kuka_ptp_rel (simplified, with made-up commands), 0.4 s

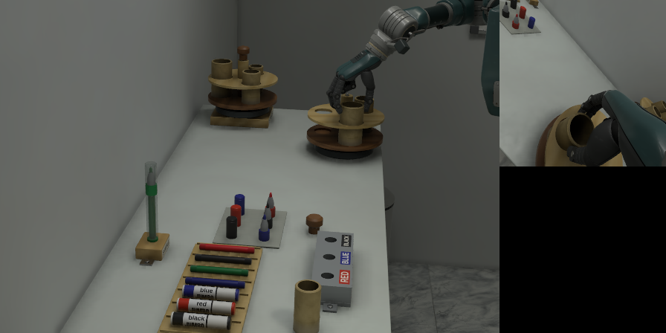R joints 84 56 -91 128 -120 59 -139, 458 -70 133, 1 -2 -100, 79 61 -1, 50, tips 16 13 124, 24 78 125, 7 77 125, -10 43 56, -22 42 51. Torso joints 716. Base. Camera -294 1729 723, 46 -81 -36, -86 -50 2

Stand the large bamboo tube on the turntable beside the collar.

PTP_REL {A1 0.23, A2 0.03, A3 0.14, A4 0.03, A5 0.34, A6 0.15, A7 -0.11}
GRIP(51.4)
SET_thumb({thumb_x -0.6, thumb_y -26.4, thumb_z 4.6})
SET_index({index_x 1.3, index_y 13.3, index_z 1.9})
SET_middle({middle_x -0.1, middle_y 14.3, middle_z 3.3})
